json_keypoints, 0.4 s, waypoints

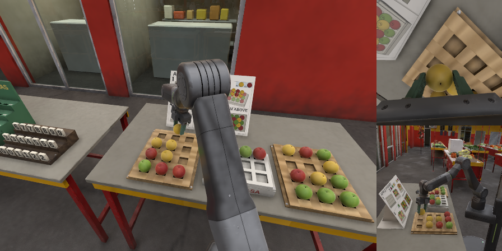R 481 502 75, 0 19 -98, -37 -91 -17, 55. Base. Camera -96 52 626, 67 45 -59, 56 -83 0
{"arm": {"points": [480.1, 480.0, 192.7, 494.7, 536.5, 81.3, 466.6, 468.3, 68.2]}, "base": [0.0, 0.0, 0.000]}

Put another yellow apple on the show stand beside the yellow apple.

{"arm": {"points": [478.3, 340.5, 245.9, 491.7, 386.5, 130.2, 464.6, 320.3, 123.0]}, "base": [0.1, 0.1, 0.000]}
